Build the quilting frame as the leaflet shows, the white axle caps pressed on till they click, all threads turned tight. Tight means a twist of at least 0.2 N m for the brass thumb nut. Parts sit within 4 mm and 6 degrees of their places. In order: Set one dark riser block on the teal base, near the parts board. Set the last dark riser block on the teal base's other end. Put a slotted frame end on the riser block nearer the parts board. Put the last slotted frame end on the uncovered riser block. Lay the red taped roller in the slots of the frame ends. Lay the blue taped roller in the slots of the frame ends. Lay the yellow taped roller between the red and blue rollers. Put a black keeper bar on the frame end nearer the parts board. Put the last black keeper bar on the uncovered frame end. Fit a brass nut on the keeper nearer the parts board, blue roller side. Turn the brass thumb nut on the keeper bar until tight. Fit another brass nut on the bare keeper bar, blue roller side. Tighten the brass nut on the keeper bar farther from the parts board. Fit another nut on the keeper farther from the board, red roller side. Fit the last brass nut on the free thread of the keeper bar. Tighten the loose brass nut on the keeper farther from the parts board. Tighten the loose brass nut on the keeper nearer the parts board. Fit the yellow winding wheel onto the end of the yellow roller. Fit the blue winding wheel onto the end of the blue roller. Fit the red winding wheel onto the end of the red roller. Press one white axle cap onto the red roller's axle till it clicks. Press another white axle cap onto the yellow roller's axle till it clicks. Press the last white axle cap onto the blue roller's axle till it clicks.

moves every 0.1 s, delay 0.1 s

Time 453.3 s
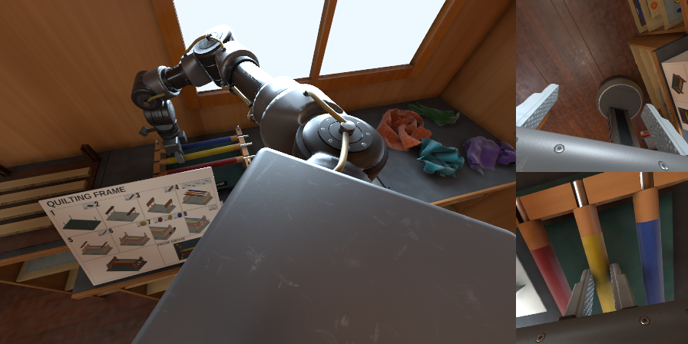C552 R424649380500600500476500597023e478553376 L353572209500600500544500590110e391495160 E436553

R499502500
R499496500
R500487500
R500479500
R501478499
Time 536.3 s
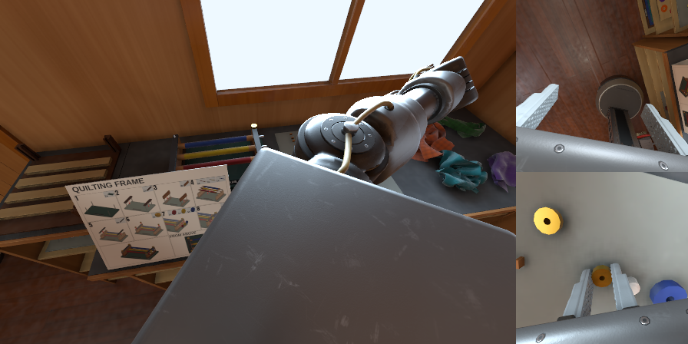C553 R610673394500600500556500417024e597558350 L353574209500600500544500590110e390496160 E436553

R488468509500495500500
R478461516500491500500
R465465525500487500500
R456475531500484500500
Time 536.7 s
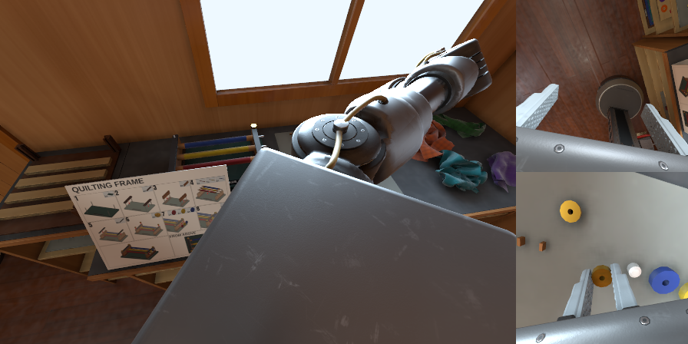C553 R605660399500600500563500422024e595547353 L353573209500600500544500590110e390496160 E436553

R450483533500483500500e477493524
R449486531500482500500e478497522
R449486529500482501500
R447485526500481501500
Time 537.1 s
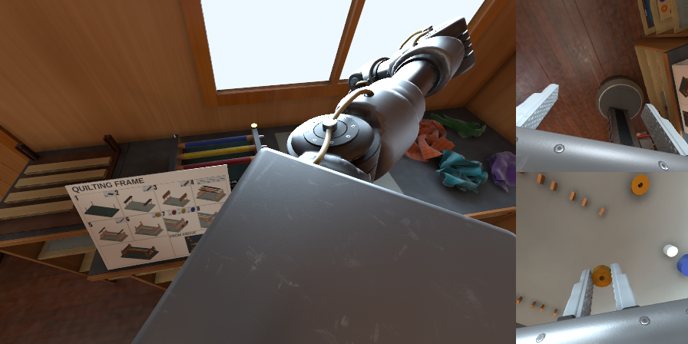C553 R588653409501600500577500436024e589545359 L353573209500600500544500590110e390496159 E436553

R447486522500481500500
R445486520500481500500
R443487518500480500500
R443487516500480500500
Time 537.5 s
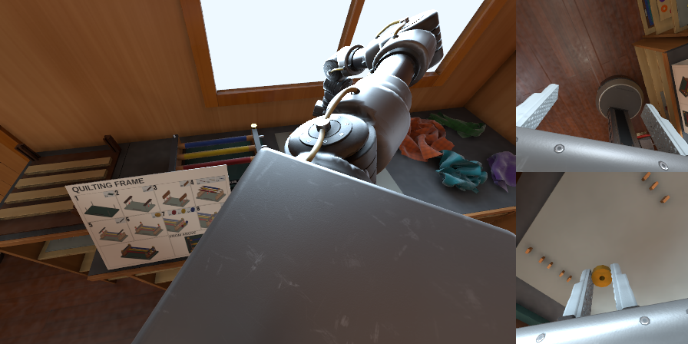C553 R564647420500600500592500462024e577545370 L353574209500600500544500590110e390496160 E436553

R442487512500480500500
R442487509500481500500
R441488505500481500500
R441488503500481500500
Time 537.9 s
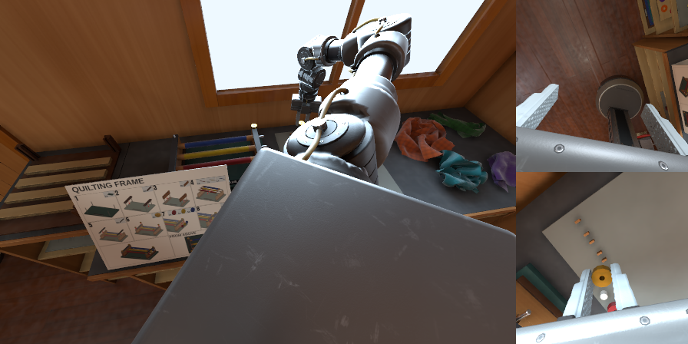C553 R541642425500600500599500489024e566548376 L353574209500600500544500590110e390496160 E436553

R441488499500480500500
R440489497500480500500
R441490493500481500500
R440491490500481500500
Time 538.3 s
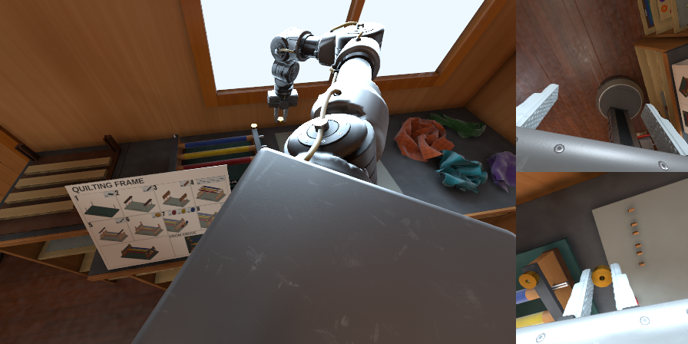C553 R520638425500600500599500512024e557552380 L353574209500600500544500590110e390496160 E436553

R441495487500481500500e463506510 Le501500500
R441500485499482500500e461501509
R445509484500483500500e461501508
R451518484500485500500e463501506
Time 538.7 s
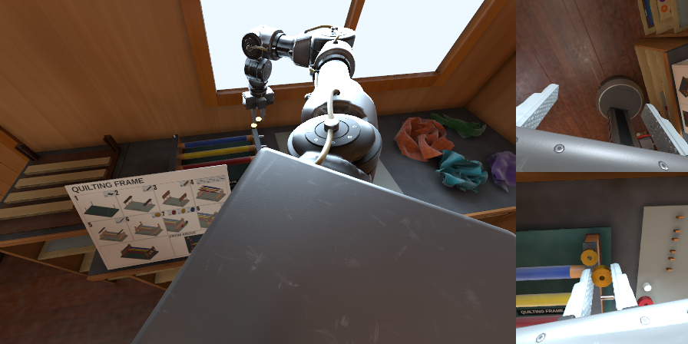C553 R494636419500600500592500540024e538554385 L353573209500600500544500590110e391495160 E436553

R464522487500489500500e470503504
R477518492500493501500
R490510496500496501500
hold
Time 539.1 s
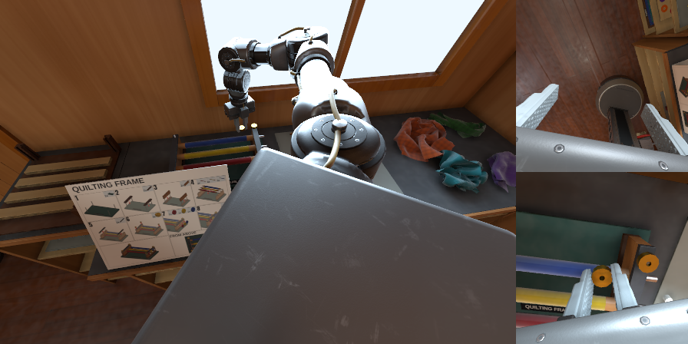C553 R481644415500600500585500553024e530556386 L353574209500600500544500590110e391495160 E436553

hold
hold
hold
B500500505
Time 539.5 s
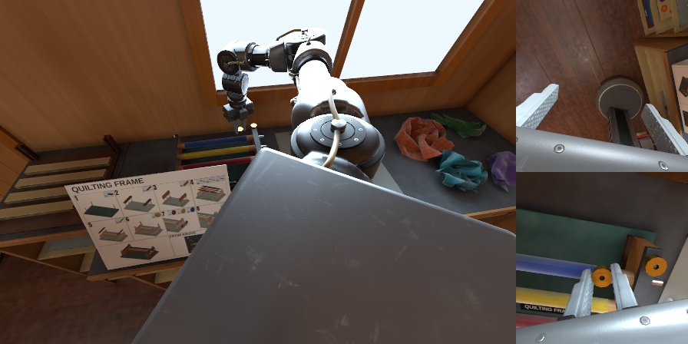C553 R480644415500600500584500554024e530556386 L353573209500600500544500590110e390495160 E436553

R500500500 B500500520
R499500499 L500500499 B500500538
L499500497 B500500551
R497498498 L498501495 B500500552
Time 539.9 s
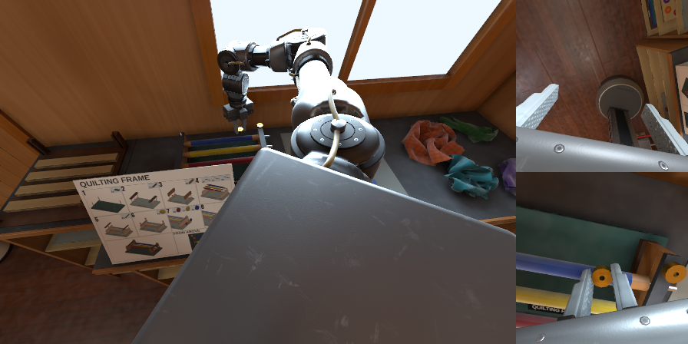C553 R480644414499600500584501554024e529556385 L353573209500600500544500590110e390495159 E436553

B500500543
L501500500 B500500524
R503501501
R505501502 L503498505
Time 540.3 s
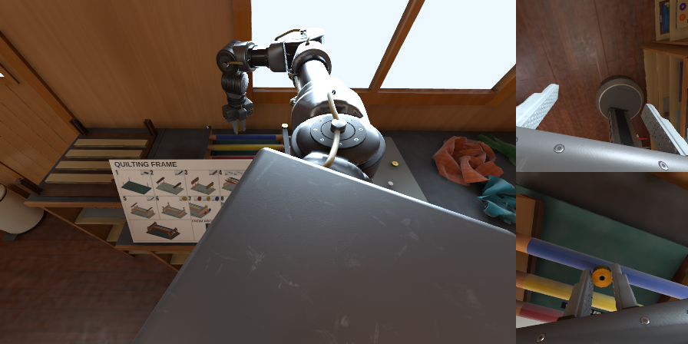C552 R480643415500600500584499554024e530556387 L353574209500600501544499590110e391496160 E436553

R503501502
hold
hold
hold
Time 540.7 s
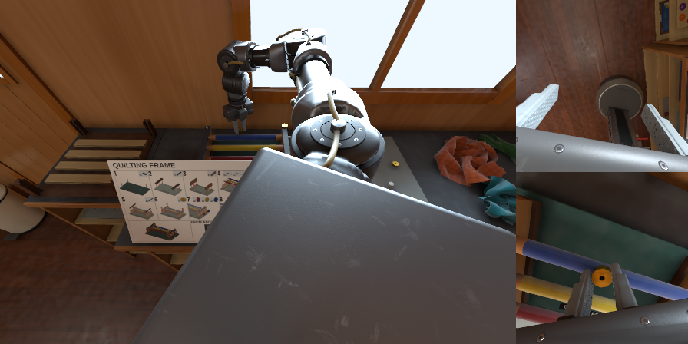C553 R480644414500600500584500554024e529556386 L353573209500600500544500590110e390495159 E436553

hold
hold
R492498502500497500500
R480494503500493500500e480495501
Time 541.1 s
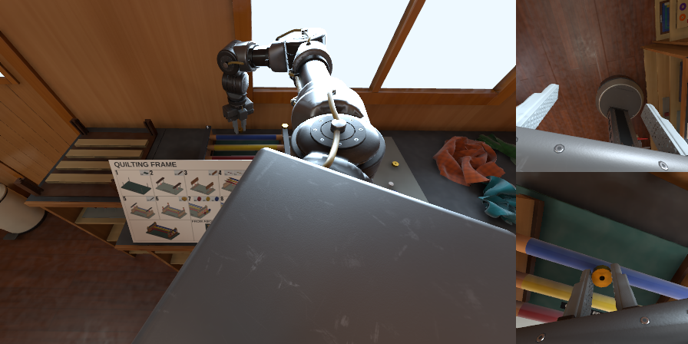C553 R480644415500600500584500554024e530556386 L353573209500600500544500590110e390495160 E436553

R461490505500487500500e459486501
R448489507500483500500e443482499
R441491509500481500500
R444495510501481500500
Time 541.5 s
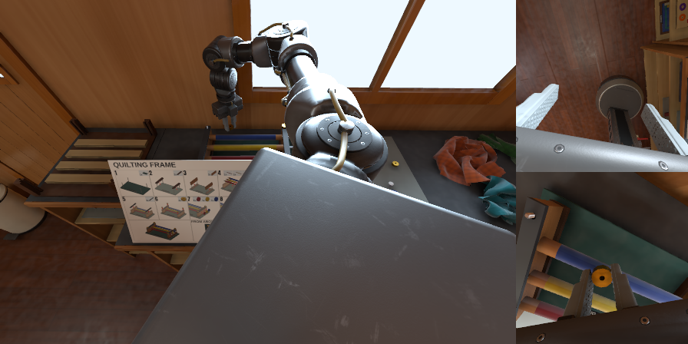C553 R467641417499600499575501566024e515552386 L353573209500600500544500590110e390495160 E436553

R456498508501485500500
R469500505501489500500
R485500502
hold
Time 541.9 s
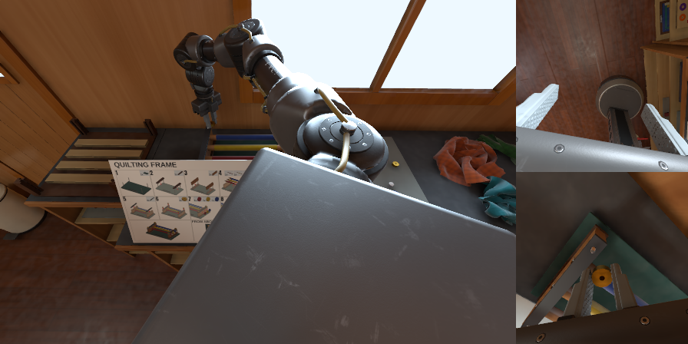C553 R448640420500600500558500581024e491552381 L353574209500600500544500590110e391495160 E436553

hold
hold
hold
R496502503
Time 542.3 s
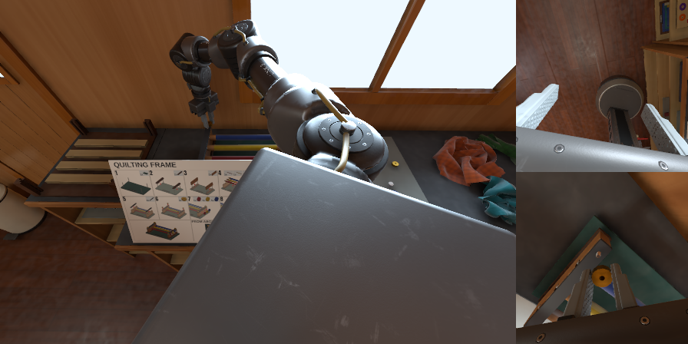C553 R447640420500600500558500581024e491552381 L353573209500600500544500590110e390496160 E436553

R493504505
R491505505
R492504505
hold
